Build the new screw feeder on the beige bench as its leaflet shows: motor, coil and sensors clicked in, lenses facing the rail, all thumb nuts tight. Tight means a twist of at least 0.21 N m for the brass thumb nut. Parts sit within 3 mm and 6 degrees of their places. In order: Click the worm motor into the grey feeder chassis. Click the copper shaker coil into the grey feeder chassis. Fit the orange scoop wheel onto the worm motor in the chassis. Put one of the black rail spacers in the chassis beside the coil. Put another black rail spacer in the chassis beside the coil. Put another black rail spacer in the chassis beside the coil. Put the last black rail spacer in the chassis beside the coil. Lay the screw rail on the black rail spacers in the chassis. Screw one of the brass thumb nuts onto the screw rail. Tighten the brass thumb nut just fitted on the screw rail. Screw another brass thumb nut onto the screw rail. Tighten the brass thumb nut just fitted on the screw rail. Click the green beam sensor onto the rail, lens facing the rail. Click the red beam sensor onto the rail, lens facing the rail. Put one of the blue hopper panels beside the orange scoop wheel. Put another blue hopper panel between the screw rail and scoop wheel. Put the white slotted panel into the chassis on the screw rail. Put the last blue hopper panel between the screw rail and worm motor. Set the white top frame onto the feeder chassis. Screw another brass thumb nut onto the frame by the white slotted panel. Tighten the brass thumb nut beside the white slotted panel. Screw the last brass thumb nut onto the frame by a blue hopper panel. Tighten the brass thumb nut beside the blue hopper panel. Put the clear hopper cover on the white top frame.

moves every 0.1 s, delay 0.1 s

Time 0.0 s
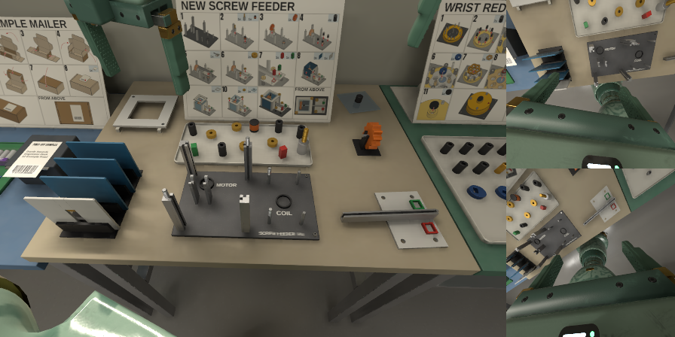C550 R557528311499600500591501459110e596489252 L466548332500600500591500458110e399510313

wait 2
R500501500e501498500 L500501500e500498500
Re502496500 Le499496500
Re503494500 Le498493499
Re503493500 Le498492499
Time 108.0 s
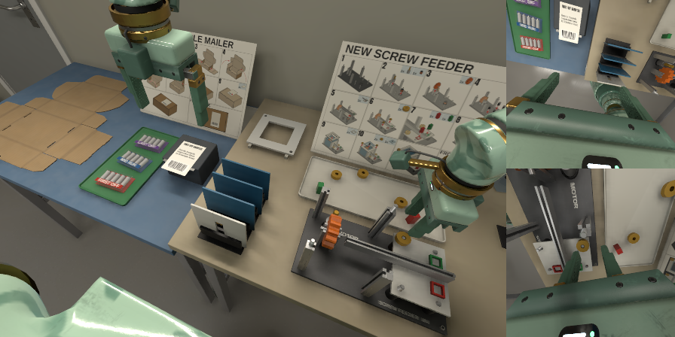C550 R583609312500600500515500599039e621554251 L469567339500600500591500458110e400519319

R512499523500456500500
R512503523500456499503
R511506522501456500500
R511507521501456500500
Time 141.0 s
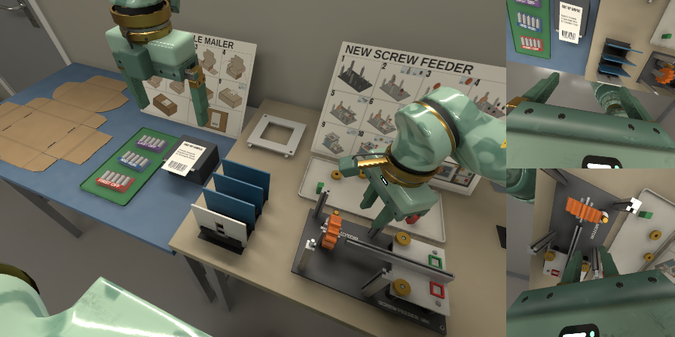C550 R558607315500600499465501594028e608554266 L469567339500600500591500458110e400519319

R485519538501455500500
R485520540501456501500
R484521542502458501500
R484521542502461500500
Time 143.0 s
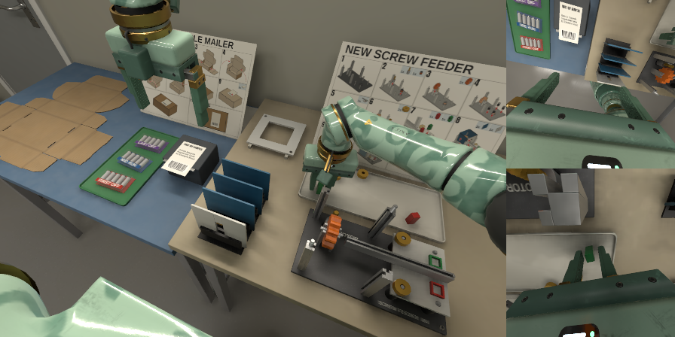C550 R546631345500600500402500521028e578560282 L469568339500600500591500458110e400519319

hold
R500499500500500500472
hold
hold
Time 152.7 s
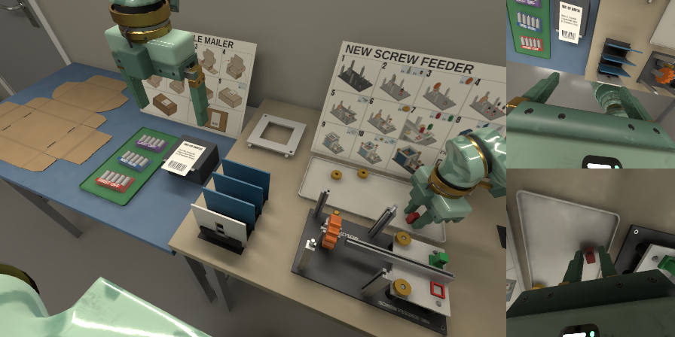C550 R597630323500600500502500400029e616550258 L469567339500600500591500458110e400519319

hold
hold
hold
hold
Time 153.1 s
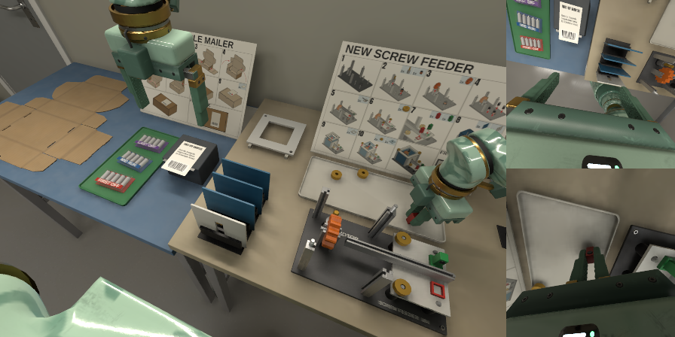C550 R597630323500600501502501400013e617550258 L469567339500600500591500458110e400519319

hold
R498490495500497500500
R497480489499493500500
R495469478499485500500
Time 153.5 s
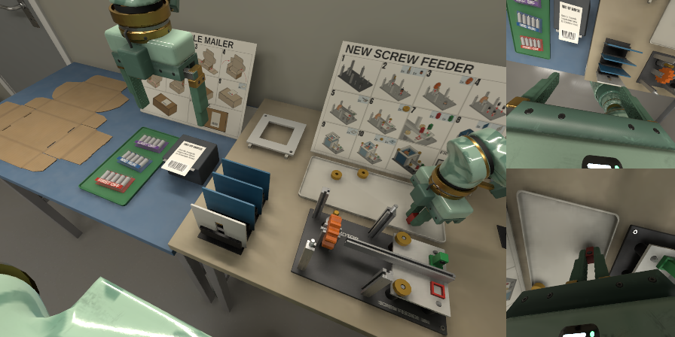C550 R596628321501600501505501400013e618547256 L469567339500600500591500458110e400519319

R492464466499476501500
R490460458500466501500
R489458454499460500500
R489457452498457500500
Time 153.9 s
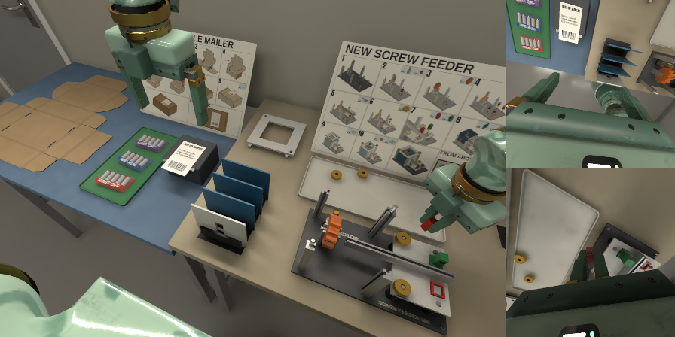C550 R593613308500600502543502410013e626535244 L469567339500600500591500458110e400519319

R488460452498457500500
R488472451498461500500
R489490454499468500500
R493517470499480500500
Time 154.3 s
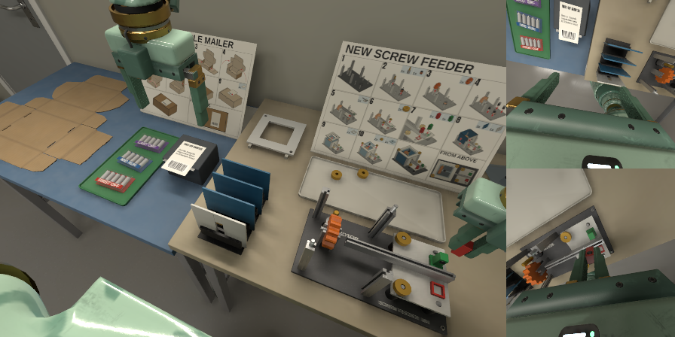C550 R587599288500600501585500448013e631528230 L469567339500600500591500458110e400519319

R497539487499491500500
R499542497499497500500
R500531499
R499516499
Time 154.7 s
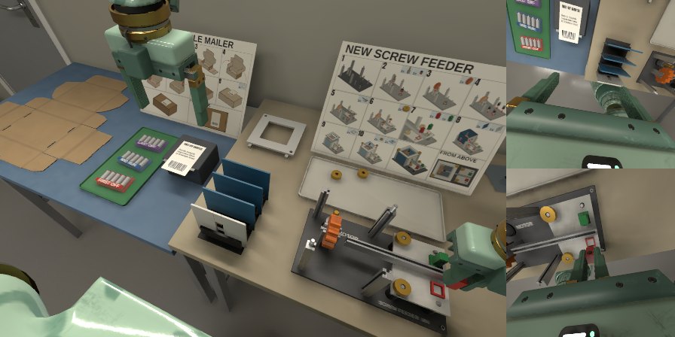C550 R586613283500600500591500459013e631535231 L469567339500600500591500458110e400519319

hold
hold
hold
hold
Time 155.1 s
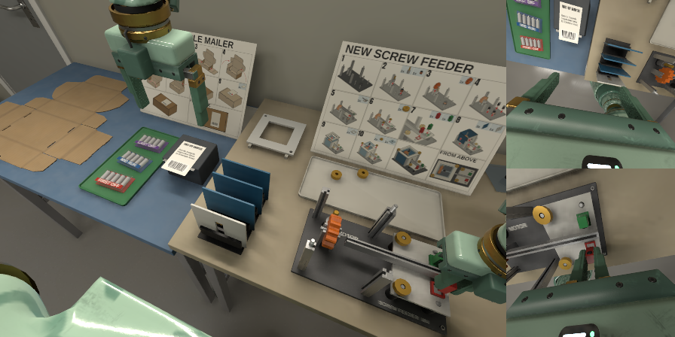C550 R586616283500600500591500459013e631535232 L469567339500600500591500458110e400519319

R501502499
R501504499
R501508500
R500509500
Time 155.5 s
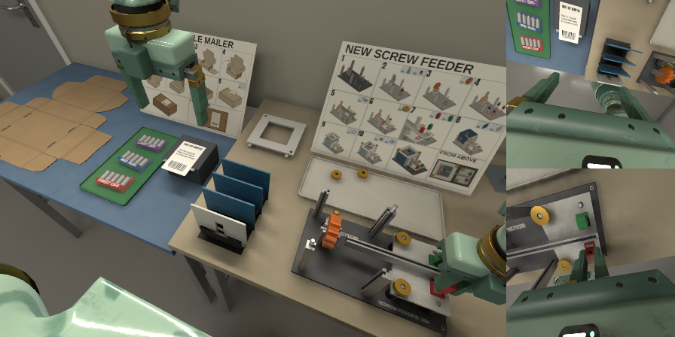C550 R586617283500600500591500459013e631536232 L469567339500600500591500458110e400519319

R500506500
hold
hold
hold
R500503499
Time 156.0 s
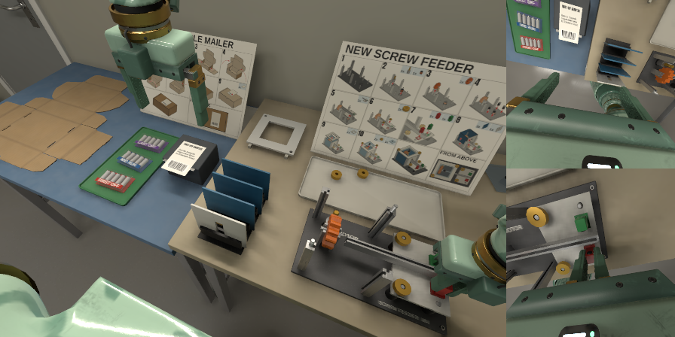C550 R586619283500600500591500459013e631537233 L469567339500600500591500458110e400519319

R500506499
R500507499
R500509499
hold
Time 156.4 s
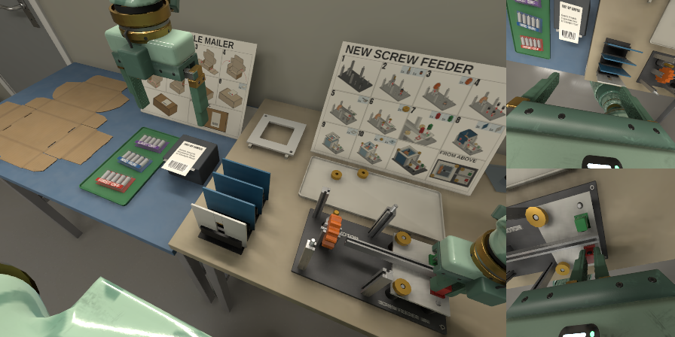C550 R587620283500600500591500459013e631538233 L469567339500600500591500458110e400519319

R500509499
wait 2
R500505499
R500502499
R500500499
R500498499
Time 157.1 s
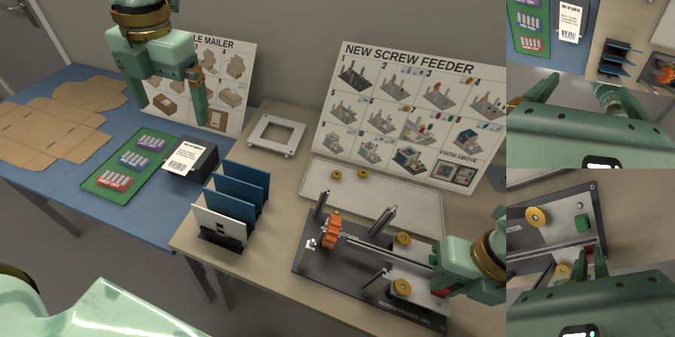C550 R586620283500600500591500459013e631538233 L469567339500600500591500458110e400519319

hold
hold
R500499499
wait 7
R500500499500500500510
R500500499500500500509
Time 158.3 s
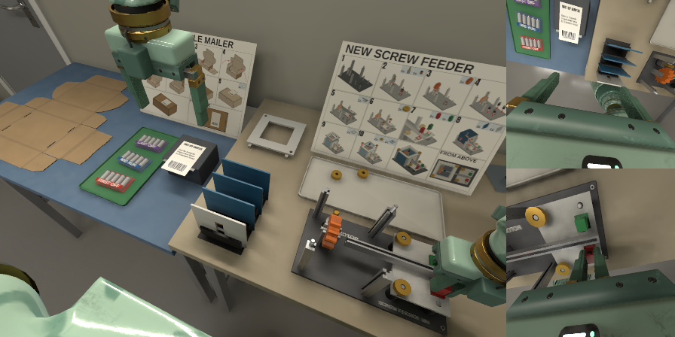C550 R586620283500600500591500459013e631538233 L469567339500600500591500458110e400519319

hold
R500499500
R500496500 L501501499500502500484
R500486500 L507505494500508500500
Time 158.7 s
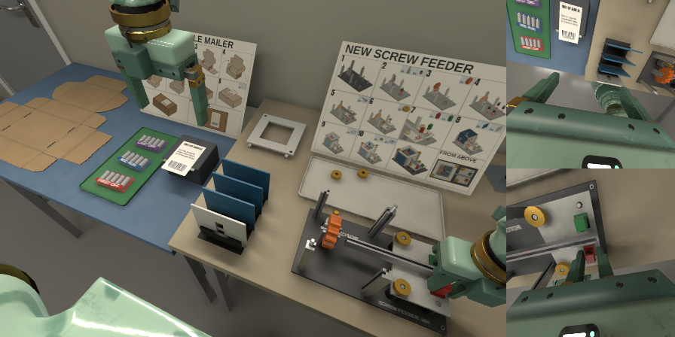C550 R586620283500600500591500459022e631537232 L469567339500600500591500458110e400519319

R501473499 L515510489500517500468
R505458498500502500500 L521516485500529500500
R511448495500506500500 L523519484500538500479
R524446490500515500500 L522520484500542500500
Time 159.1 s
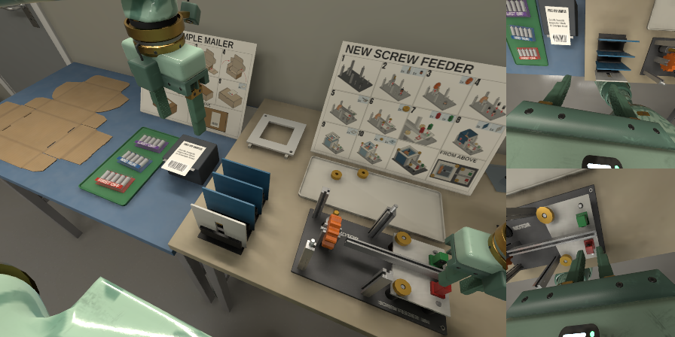C550 R588606282500600501590500457022e632530226 L475572334500600500573500432055e405521323

R536452485499522500500 L520520486500543500480
R548465480499528500500 L518521487500543500500
R556477476499531500500 L517523488500543499494
R561487474499533499500 L516526489500542499500
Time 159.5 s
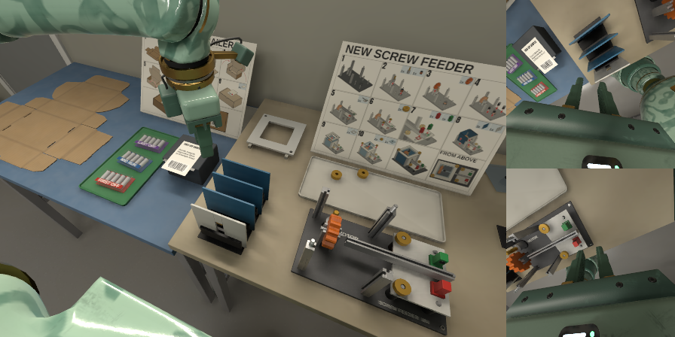C550 R604589275500600501572501430022e634529206 L483581329499600500520500402022e412527329

R561492473499532499500 L515529489500541500500
R559495474499529499500 L513536491501535500500
R554496476499524499500 L510540493501526500500
R543497481499517499500 L505535496500514500500
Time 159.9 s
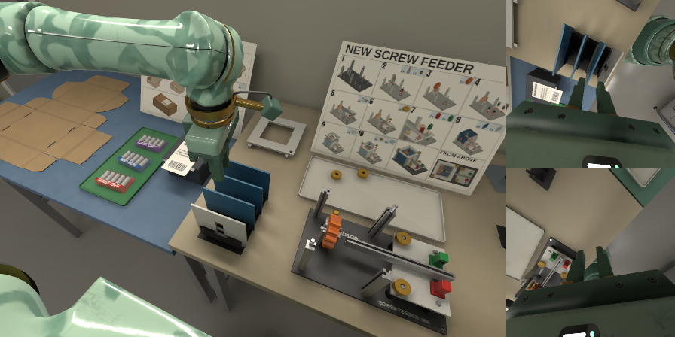C550 R628585264499600501536501407022e632535190 L489595325500600500466500406022e418538332

R531498486500511499500 L501525498
R516499493 L499513499
R506499497
L500500500
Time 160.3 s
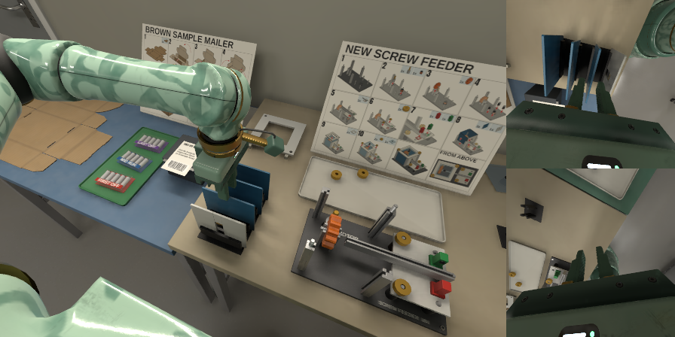C550 R638585259500600501524501403022e631537187 L490604324500600500459500409022e419543333

R500500500499500500500
hold
hold
L499507499
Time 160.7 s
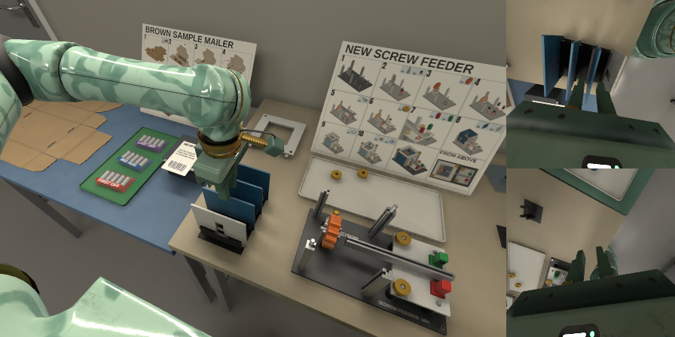C550 R638585259500600500524500403022e631537187 L490604324500600500459500409022e419543333

L499515499
L499519499
L499519499
L500516499
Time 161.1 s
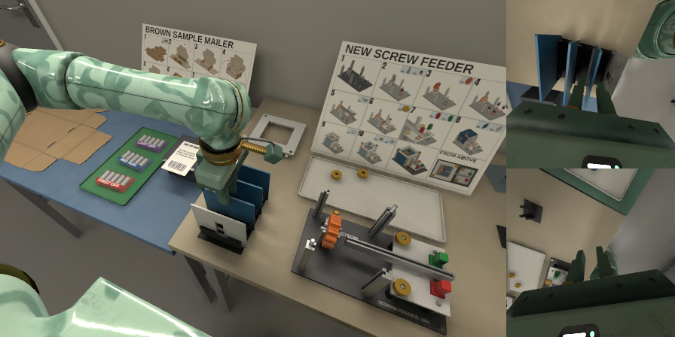C550 R638585259500600500524500403022e631537187 L490609324500600500459500409022e419546332

L500512499
hold
hold
hold
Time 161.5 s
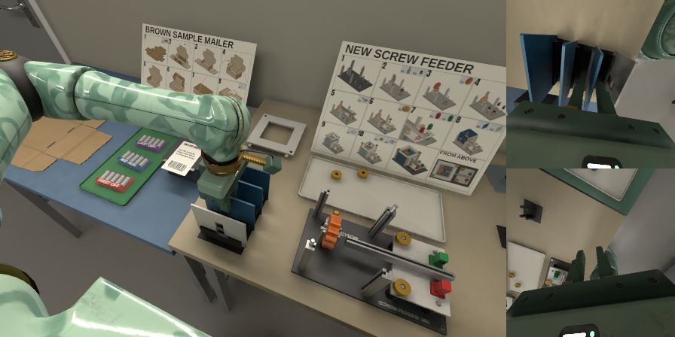C550 R638585259500600500524500403022e631537187 L490614323500600500459500409022e419549332

L499500500500500500478
hold
hold
L500500500
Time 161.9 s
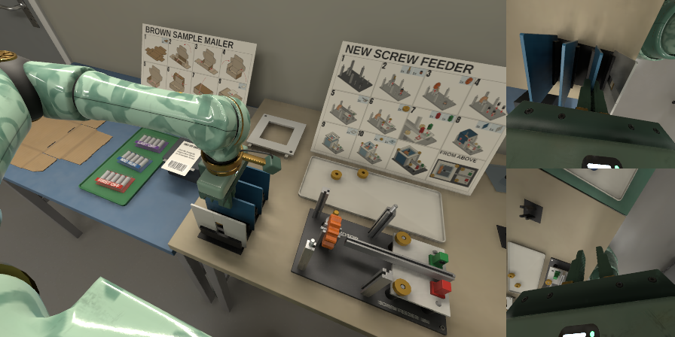C550 R638585259500600500524500403022e631537188 L490614323500600500459500409003e419549332

hold
hold
L500489500
L500477500
L501461499
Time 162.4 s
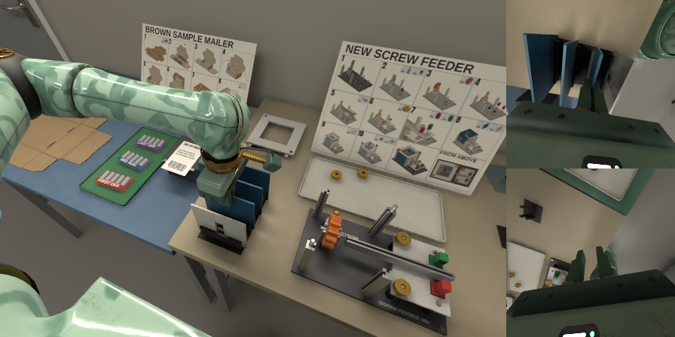C550 R638585259500600500524500403022e631537187 L490609323500600500459500409003e419546332

L503450499501498499500
L510443497500487499500
L518442495500474500500
L527451492500463500500
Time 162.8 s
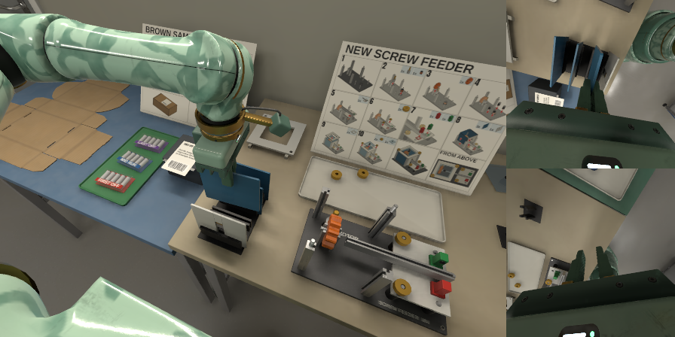C550 R638585259500600500524500403022e631537187 L494588322500600501477501403003e422531333

L534463490500457499500
L539475489500455499500
L541484489500455499500
L543491489500455499500
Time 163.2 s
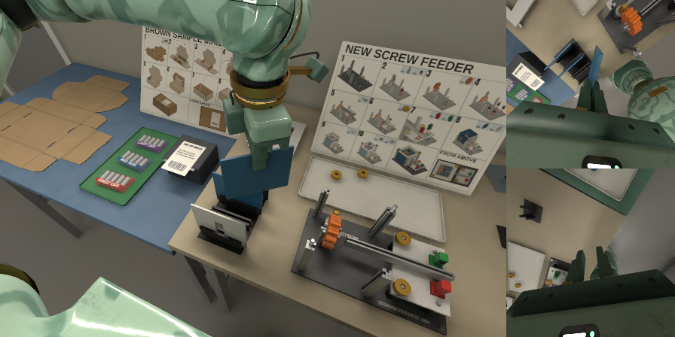C550 R638585259500600500524500403022e631537187 L507577319500600501531501405003e434518334

L545495488500456499500
L547498487500458499500
L547501487500462498500
L538505490500473498500
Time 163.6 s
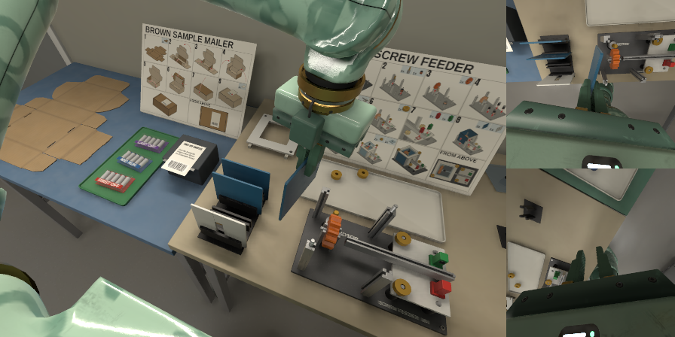C550 R638585259500600500524500403022e631537187 L528576313499600500585501447003e459506329

L526507493500485499500
L512506496500494499500
hold
hold
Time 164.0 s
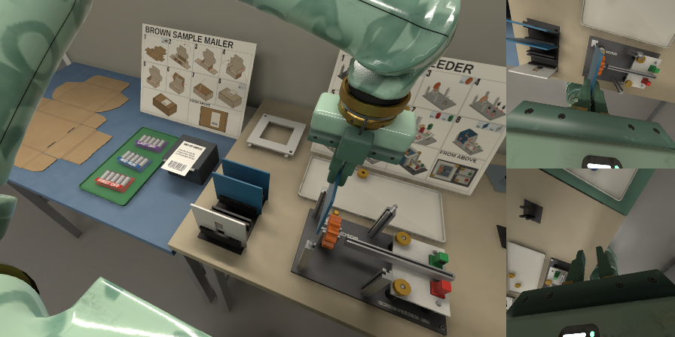C550 R638585259500600500524500403022e631537187 L535579311500600500591500459003e466506327

L499499500500500500500
L500499500
hold
hold
